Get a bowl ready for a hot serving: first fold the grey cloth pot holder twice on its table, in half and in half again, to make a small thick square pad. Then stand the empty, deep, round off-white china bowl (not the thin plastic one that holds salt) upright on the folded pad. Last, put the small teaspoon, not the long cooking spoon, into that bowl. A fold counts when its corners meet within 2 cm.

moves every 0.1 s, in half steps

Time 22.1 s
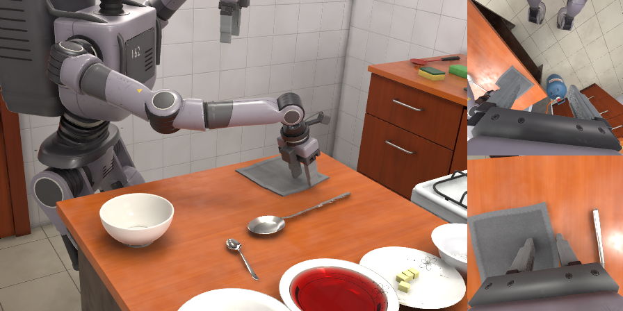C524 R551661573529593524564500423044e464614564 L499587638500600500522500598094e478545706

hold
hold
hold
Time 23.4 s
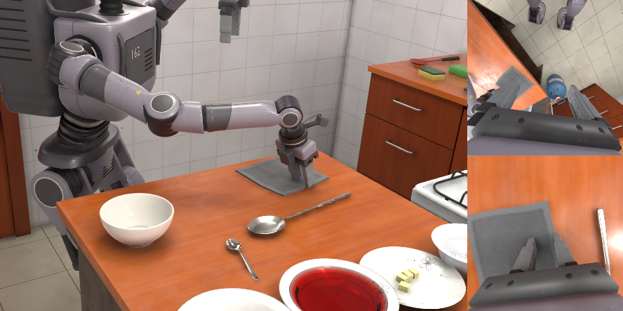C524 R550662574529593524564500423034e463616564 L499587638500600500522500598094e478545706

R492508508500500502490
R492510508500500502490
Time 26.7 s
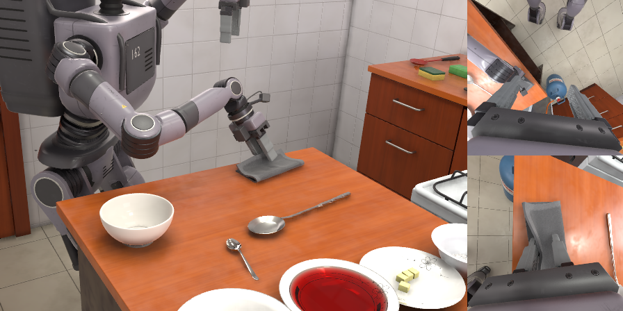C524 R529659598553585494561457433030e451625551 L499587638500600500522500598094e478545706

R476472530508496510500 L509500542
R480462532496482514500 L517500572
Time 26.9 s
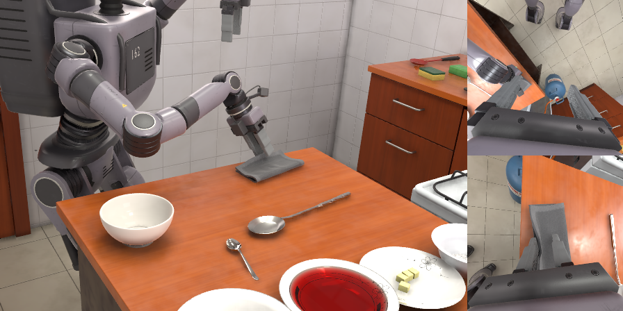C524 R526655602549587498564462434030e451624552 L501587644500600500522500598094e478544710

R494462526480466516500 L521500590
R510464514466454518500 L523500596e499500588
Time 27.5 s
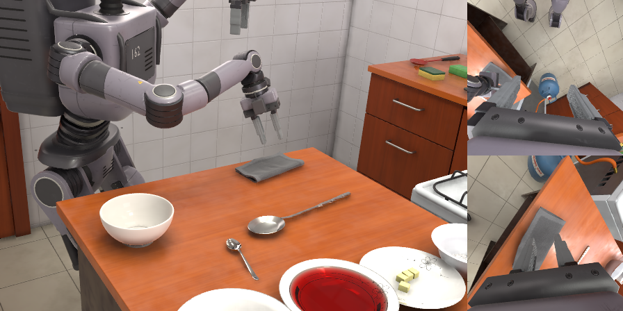C524 R532647605534593486593464494044e463610561 L506587667500600499522501597094e479545732

R540498503460442523500 L502500508
R540500503462442525500e533472566
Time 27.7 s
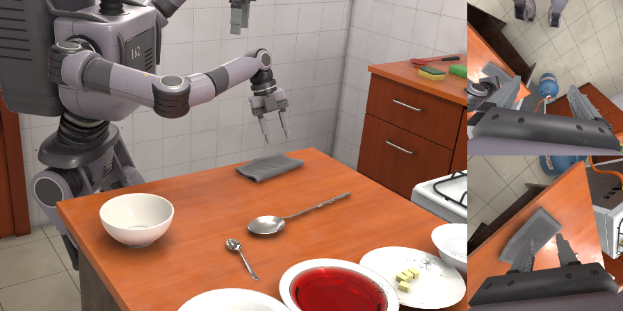C524 R537647605530593481595473518044e466606567 L506587667500600500522500597094e479546733

R540500505464442526500e529472570
R540500505466444528500e525476578
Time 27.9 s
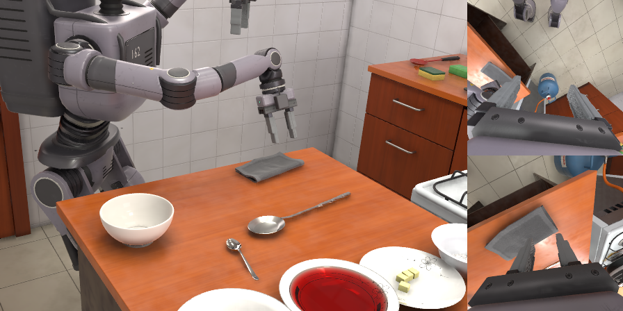C524 R541647606525594475591486540044e470603575 L506587667500600500522500598094e479546733

R538498503468446528500
R528498502476458522500
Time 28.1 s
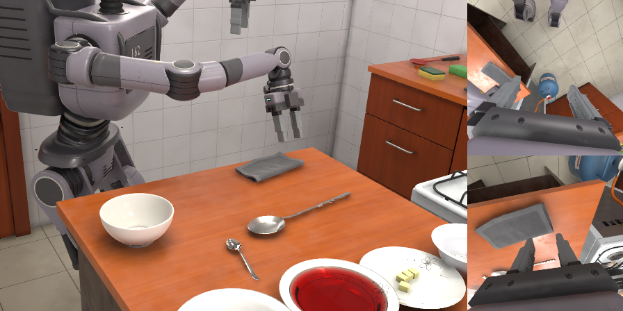C524 R544647606521593470582500557044e472601583 L506587667500600500522500597094e479545733

R520500502484472516500
R512500500492486508500
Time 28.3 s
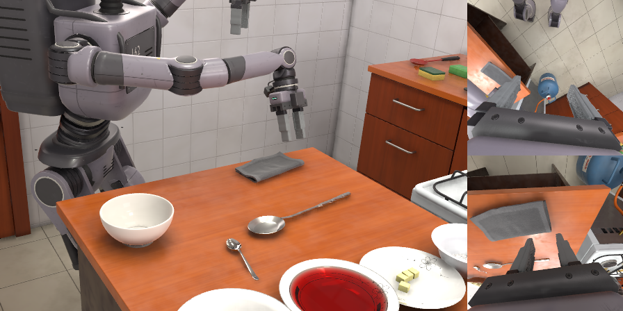C524 R546647606519593468577507563044e473599589 L506587667500600500522500598094e479545733

R504500500498494502500
hold
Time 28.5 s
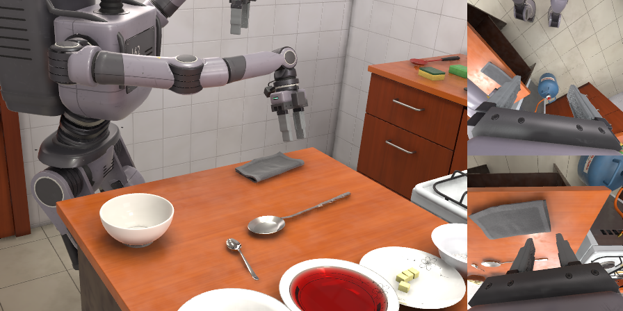C524 R546647606519593468576507564044e473599590 L506587667500600500522500598094e479545733

hold
R492522508
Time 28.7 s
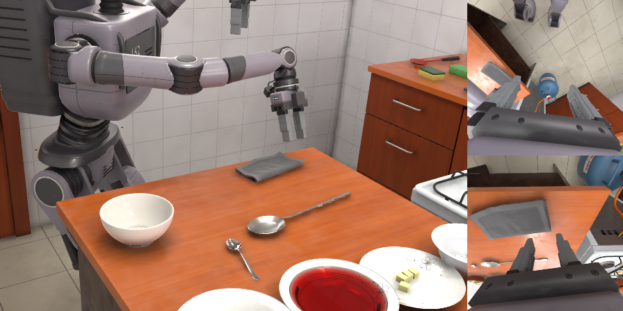C524 R546647606519593468576506564044e473599590 L506587667500600500522500598094e479545733

R488544514500498500500
R488556512
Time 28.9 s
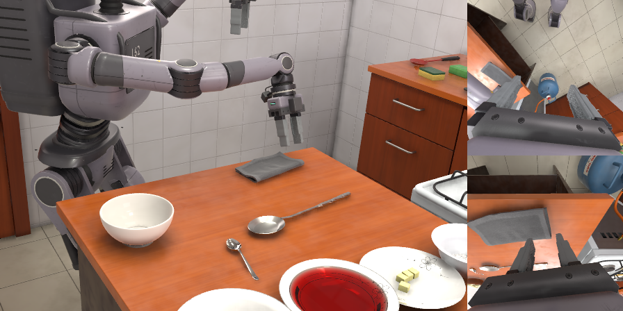C524 R545652608519593468576507565044e473601589 L506587667500600500522500598094e479545733

R494554506498498500500
R498550502
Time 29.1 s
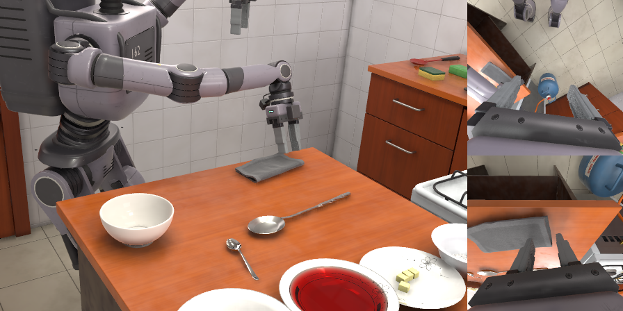C524 R544658608520592467575507565044e473604589 L506587667500600500522500598094e479545733

R500542502
R500524500
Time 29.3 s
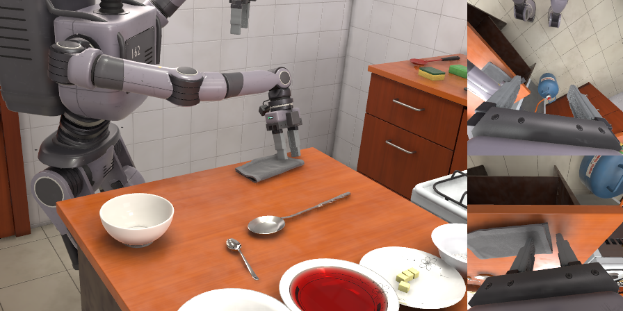C524 R544662608519592467575507565044e472606590 L506587667500600500522500598094e479545733

hold
hold
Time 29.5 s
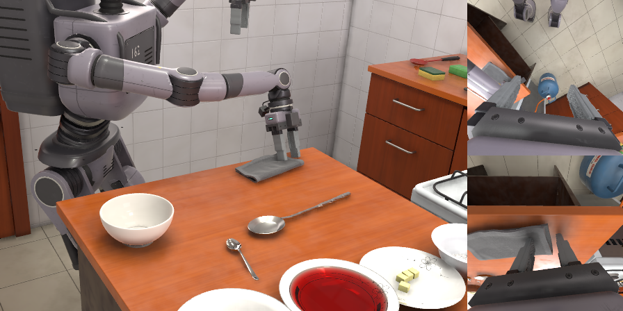C524 R544662608520592467575507565044e472607590 L506587667500600500522500598094e479545733

R498502498502500500487
R494502496
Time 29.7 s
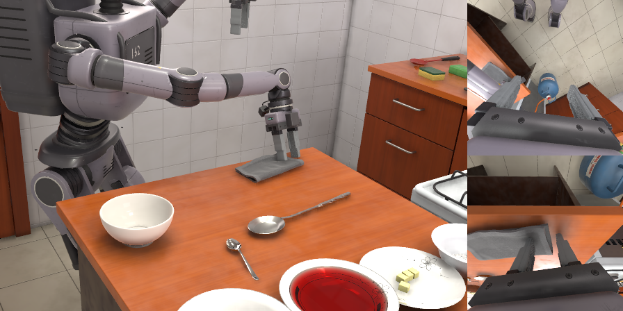C524 R544662608520592467575507565044e472607589 L506587667500600500522500598094e479545733

R492502494500500500474
R492502492500500500500
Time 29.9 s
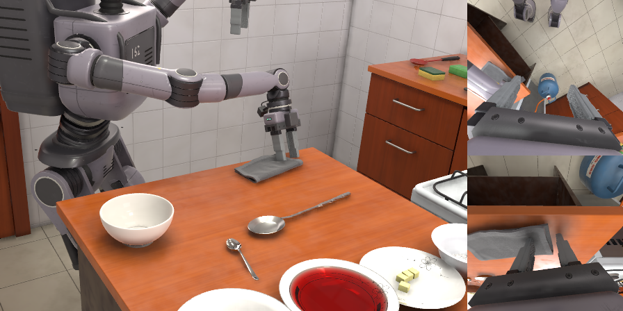C524 R543662607520592467575507565030e472607588 L506587667500600500522500598094e479545733

R492502490500500500464
R492504492
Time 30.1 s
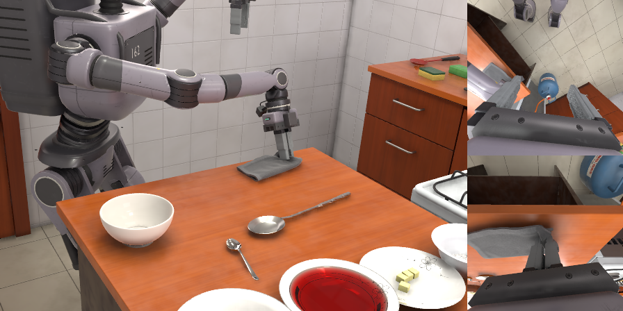C524 R542662607520592467575507565009e472607586 L506587667500600500522500598094e479545733

R492506492
R492506490
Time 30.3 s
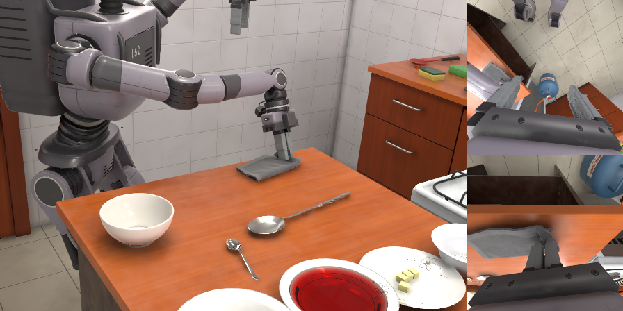C524 R542662606520592467575507566009e472607585 L506587667500600500522500598094e479545733

R492506490
hold
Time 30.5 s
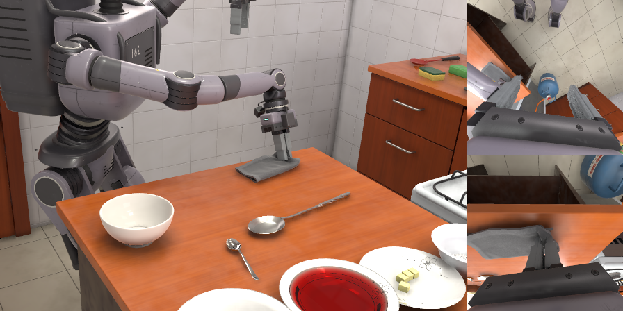C524 R541662605520592467575507566009e471607583 L506587667500600500522500598094e479545733

hold
hold
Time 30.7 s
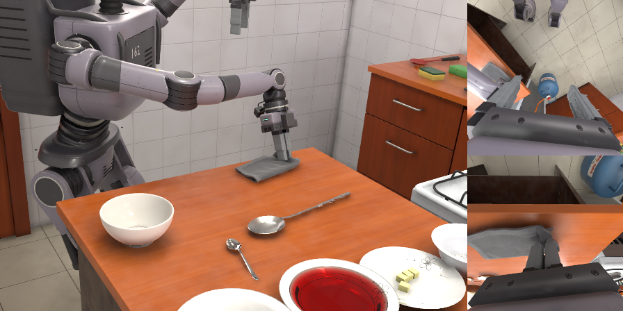C524 R541662605520592467575507566009e471607583 L506587667500600500522500598094e479545733

R494486494506500496500
R488466488510500492500
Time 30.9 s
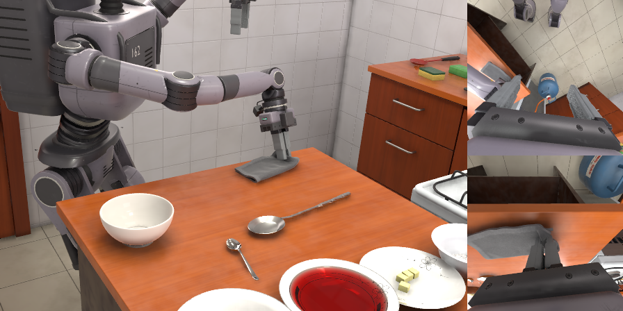C524 R540660605522593470575503566009e471607581 L506587667500600500522500598094e479545733

R484448482514500488500
R478442480514500486500
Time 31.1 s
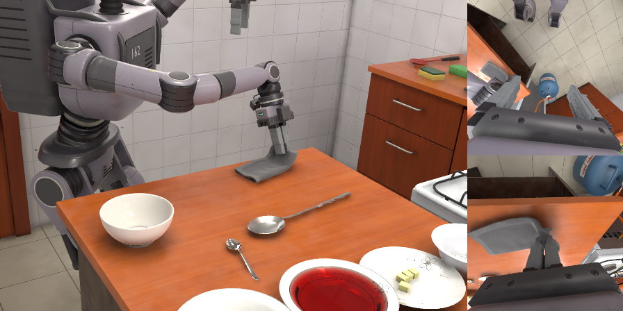C524 R538654603527593474575497566009e469605574 L506587667500600500522500598094e479545733

R470446472514500484500
R462456467514500486500
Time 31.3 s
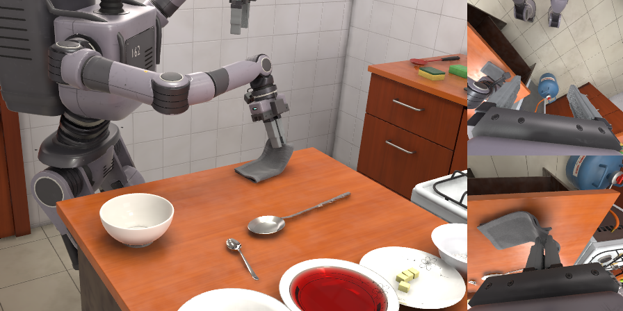C524 R535649600532592478575489565009e466604566 L506587667500600500522500598094e479545733

R455472461514500486500
R453486459514500486500
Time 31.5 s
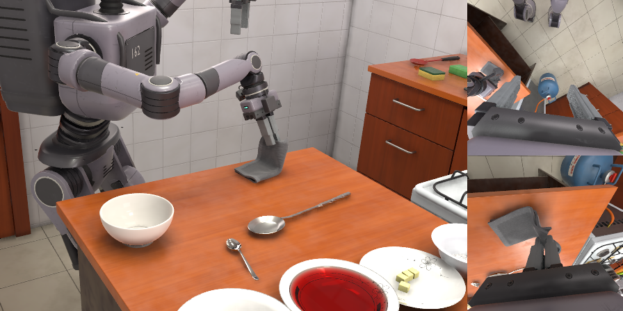C524 R530646596537591483574482565009e461604557 L506587667500600500522500598094e479545733

R451504457514500486500
R453516459516500486500
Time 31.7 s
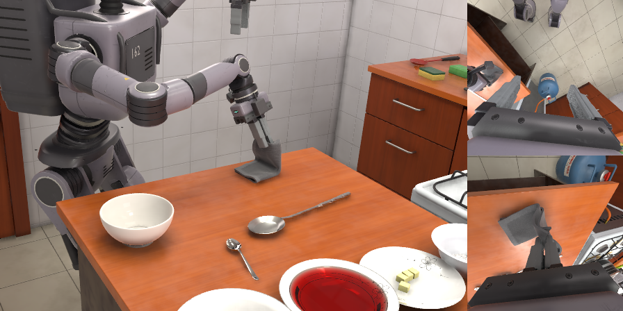C524 R525647591542590487573475564009e455605549 L506587667500600500522500598094e479545733

R458534465516500486500
R466544470516500484500
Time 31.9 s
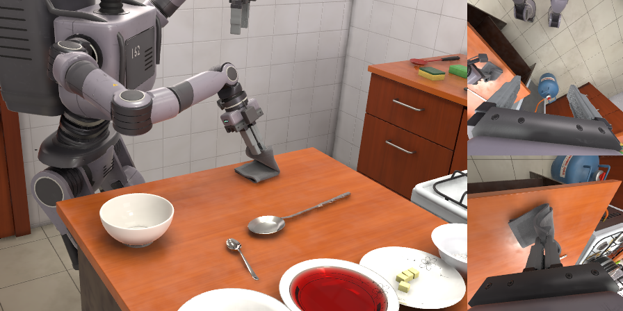C524 R521651588548588492571467562009e448608542 L506587667500600500522500598094e479545733

R476546480514500486500
R486538488512500490522
